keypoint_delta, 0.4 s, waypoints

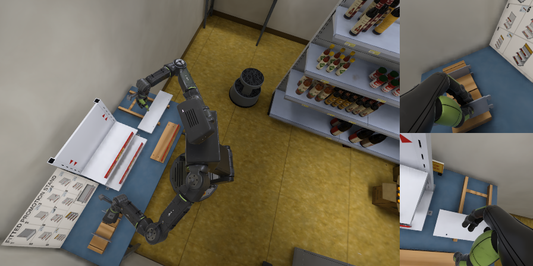R -287 1079 644, 24 91 -34, -68 41 61, 49, tips 15 15 124, 24 79 125, 6 79 125, -10 41 66, -21 39 60. L -476 1301 -9, -32 94 13, 37 0 93, 0, tips 14 -39 124, 23 -52 125, 6 -51 126, -10 -41 57, -21 -40 52. Base. Camera 1394, 7 91 40, 100 -8 0

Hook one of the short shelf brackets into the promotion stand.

R500500500503498498497502503t500500500i500499500m500500501r500500500l500500500 L485424538501501502498501494t503481492i498509496m499510495r499499499l500499499 B500500500
